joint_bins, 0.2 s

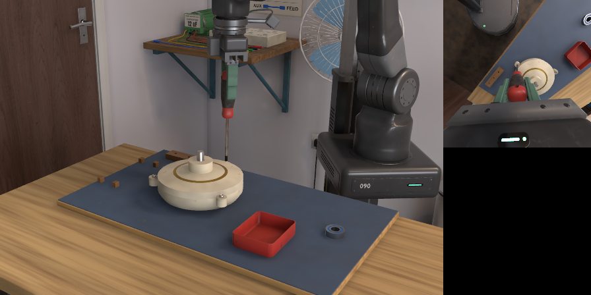R joints 53 26 76 0 78 28, 298 -429 220, -1 -1 -100, 99 16 -1, 31. Torso joints 430. Camera 1434 -517 529, -93 6 -36, 6 100 1

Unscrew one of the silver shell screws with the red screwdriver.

129 128 128 128 128 39 50 128
